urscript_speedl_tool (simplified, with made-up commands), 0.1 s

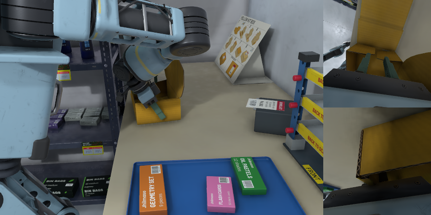R -20 426 921, 49 87 8, -17 0 99, 10. L -66 368 1140, 1 100 1, 98 -1 17, 38. Base. Camera 454, -2 40 92, 100 5 0

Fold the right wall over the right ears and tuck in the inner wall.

right: speedl(in_tool([0.000, 0.000, 0.000, 0.00, 0.00, 0.00]), a=5)
right: rq_move(237)
left: speedl(in_tool([0.000, 0.000, 0.000, 0.00, 0.00, 0.00]), a=5)
left: rq_move(167)
set_base([0.000, 0.000, 0.00])
